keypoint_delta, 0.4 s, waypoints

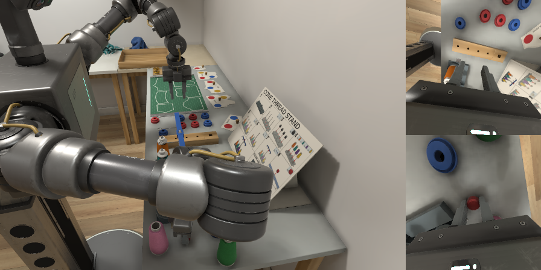R -47 658 417, 0 100 0, -8 0 -100, 27. L -100 433 908, 0 100 0, 98 0 18, 38. Base. Camera 675, 0 57 82, 100 -1 0

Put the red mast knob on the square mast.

R500484500497501474502501528 L500500500
